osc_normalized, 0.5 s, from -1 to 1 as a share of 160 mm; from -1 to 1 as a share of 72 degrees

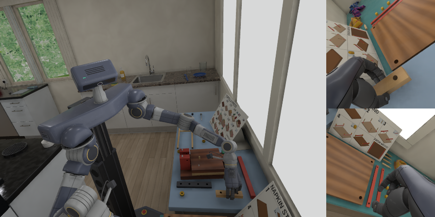R 414 -358 243, 0 0 -100, 98 18 0, 12, tips 15 28 124, 15 66 125, 6 44 74, -10 40 66, -21 39 60. L 632 110 54, -1 0 -100, -33 94 0, 25, tips 15 -27 124, 24 -66 125, 6 -66 125, -10 -40 59, -21 -40 54. Base. Camera 731 -570 887, -47 77 -43, 88 46 -13

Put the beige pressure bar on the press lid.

[0.000, 0.000, 0.000, 0.000, 0.000, 0.000, 0.74, 0.000, 0.000, 0.000, 0.000, 0.000, 0.000, 0.000, 0.000, 0.000, 0.000, 0.000, 0.000, 0.000, 0.000, 0.000, -0.238, 0.249, 0.185, -0.002, -0.006, 0.007, 0.80, 0.000, 0.000, 0.000, 0.000, 0.000, 0.000, 0.000, 0.000, 0.000, -0.005, -0.010, -0.017, -0.002, -0.008, -0.012, 0.000, 0.000, 0.000]
